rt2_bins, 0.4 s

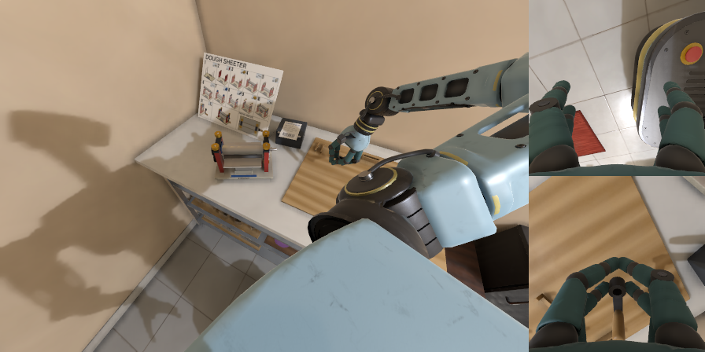R 232 -537 904, 16 17 -97, 96 -25 12, 0, tips 19 -2 130, 19 7 131, -19 17 130, -19 -16 130. L 92 290 374, 0 0 -100, 0 -100 0, 112, tips 19 66 131, 19 -66 131, -19 -66 131, -19 66 131. Base. Head -44 52. Camera 104 -54 1355, 45 -43 -78, -70 -72 0

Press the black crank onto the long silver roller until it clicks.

0 151 135 173 186 89 109 255 128 128 128 128 128 128 128 128 128 128 128 128 128 128 128 128 128 128 0 128 128 128 128 128 128 128 128 128 128 128 128 128 128 128 128 128
